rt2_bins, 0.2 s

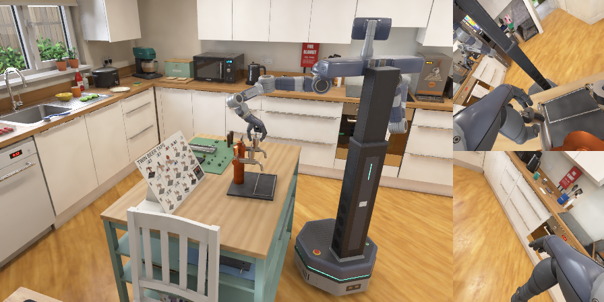R 330 -404 256, 0 0 -100, 100 0 0, 96, tips 15 -12 123, 21 106 124, 4 106 125, -13 107 122, -28 104 102. L 1 596 248, 0 -1 -100, 21 98 -1, 40, tips 16 -19 124, 24 -73 126, 6 -74 126, -10 -40 66, -22 -39 59. Base. Camera -1458 1060 877, 89 -18 -42, -21 -98 0

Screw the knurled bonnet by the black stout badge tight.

0 128 128 128 128 128 128 0 128 128 128 128 128 128 128 128 128 128 128 128 128 128 128 128 128 128 128 128 128 175 128 126 128 128 130 128 128 130 128 128 128 128 128 128 128 128 128 128
